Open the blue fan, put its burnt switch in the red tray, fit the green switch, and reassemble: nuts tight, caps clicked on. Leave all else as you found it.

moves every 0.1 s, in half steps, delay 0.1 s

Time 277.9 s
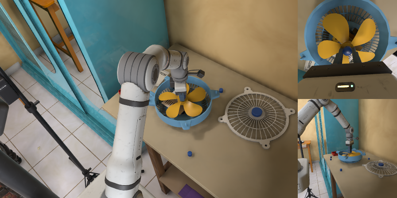C551 R498753444500600499485499401027e471635379

R502500501503614499500
R502500501503614499500
R503500499503612499500
R503500499503600499500
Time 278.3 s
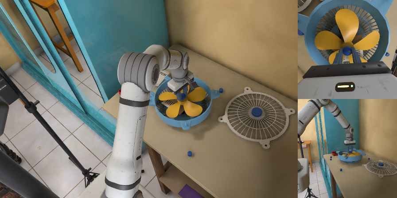C551 R498753445500600499418499443027e471635379

R501500498503582499500
R501500498501548498500
hold
R500500500500502500500
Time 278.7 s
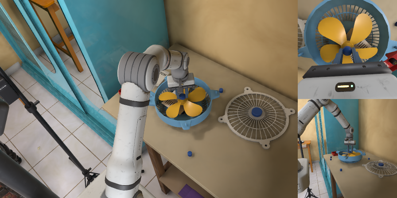C551 R498753445500600500400500498027e471634378

hold
hold
R500500500500500500510
hold
hold
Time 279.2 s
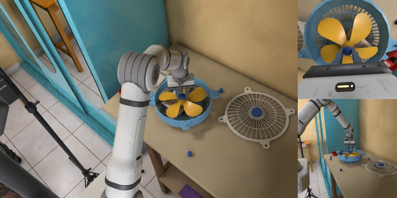C551 R498753445500600500400500499029e471635378

hold
hold
R500498500
R500498500500494500500
R500498500501468498500
